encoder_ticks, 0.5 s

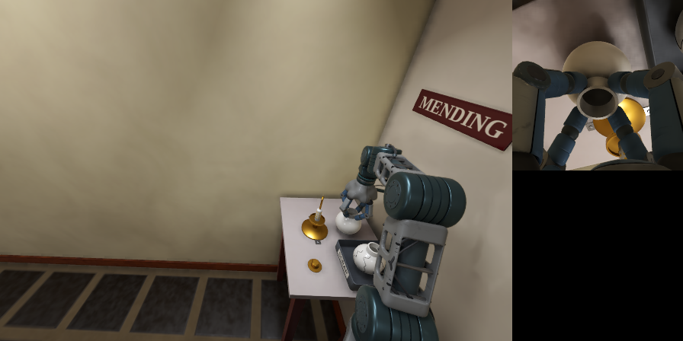R joints 38 -25 22 88 -1 70 -128, 593 -194 118, 0 0 -100, -44 90 0, 37, tips 0 -28 156, 28 0 156, 0 28 157, -28 0 156. Torso joints 500. Base. Camera 29 168 691, 83 5 -56, 6 -100 0
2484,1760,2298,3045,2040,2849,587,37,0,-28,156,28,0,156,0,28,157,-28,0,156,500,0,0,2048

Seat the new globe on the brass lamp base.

2454,1794,2265,2915,2020,3011,602,22,0,-13,149,4,0,144,0,3,144,-4,0,144,500,0,0,2048
